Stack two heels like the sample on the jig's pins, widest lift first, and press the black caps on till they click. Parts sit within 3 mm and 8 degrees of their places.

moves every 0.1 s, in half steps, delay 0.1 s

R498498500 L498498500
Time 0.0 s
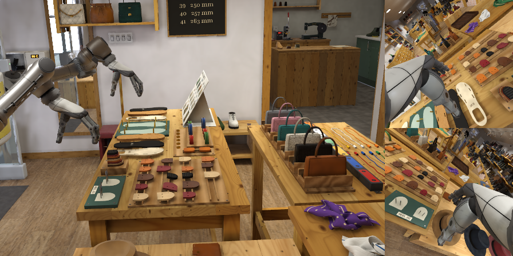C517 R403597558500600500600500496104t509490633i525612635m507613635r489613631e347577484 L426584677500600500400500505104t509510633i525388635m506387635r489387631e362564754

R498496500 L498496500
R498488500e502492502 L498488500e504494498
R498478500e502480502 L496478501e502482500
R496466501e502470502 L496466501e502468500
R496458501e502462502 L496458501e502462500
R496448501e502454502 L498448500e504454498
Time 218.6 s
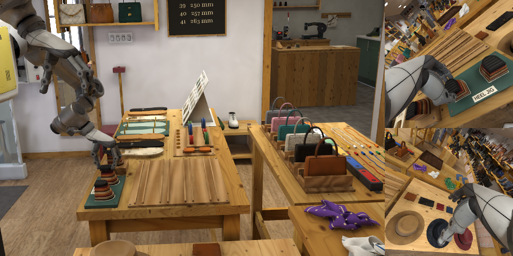C517 R422541487500600500597500477104t509490633i525612635m507613635r489613631e352521425 L414639602499600500400499497037t514478634i526424635m507425635r489453560e383581690

L501510502t500490498
L498510501t500490498
Lt500489498
Lt500489498
Lt500490498
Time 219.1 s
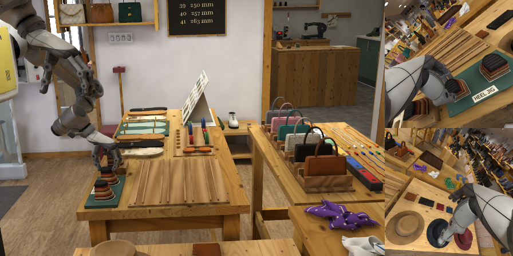C517 R422541487500600500597500477104t509490633i525612635m507613635r489613631e352521425 L415641602500600500400500497037t514478634i526424635m507425635r489453560e382582690

Lt500490498
Lt500490498
Lt500490499
Lt500490499
Lt500489498
Lt500494499i499503499m500503499
Lt500499500i500501500m500501500
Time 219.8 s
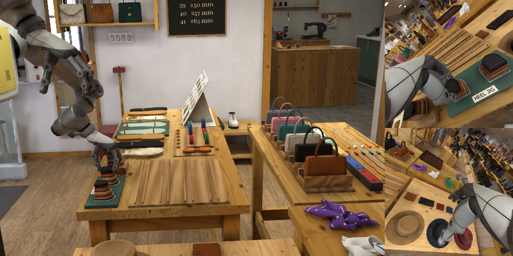C517 R422541487500600500597500477104t509490633i525612635m507613635r489613631e352521425 L415641602500600500400500497037t514478634i526424635m507425635r489453560e382582690

Lt500501500i500499500m500499500
hold
Lt500501500i500499500m500499500
Li500499500m500499500
Lt499504500i500496500m500495500
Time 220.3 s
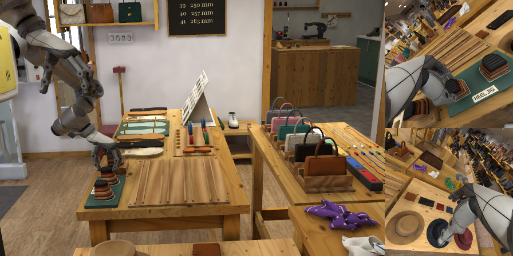C517 R422541487500600500597500477104t509490633i525612635m507613635r489613631e352521425 L415641602500600500400500497041t514480634i526423636m507423635r489453560e382582690

Lt499506500i500492500m500490500r500502504
Lm500492500r500501505
Lt500501500r500501506
Lm499500500r500501506
hold
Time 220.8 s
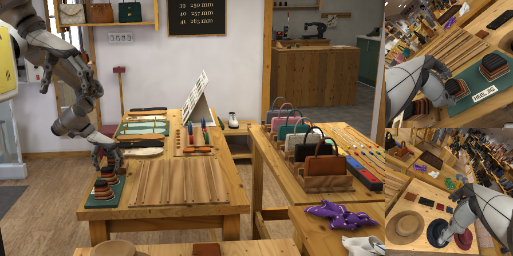C517 R422541487500600500597500477104t509490633i525612635m507613635r489613631e352521425 L415641602500600500400500497055t513485634i526415636m507414635r489454565e382582690

Lr500502504
hold
L498496501
hold
L498494501
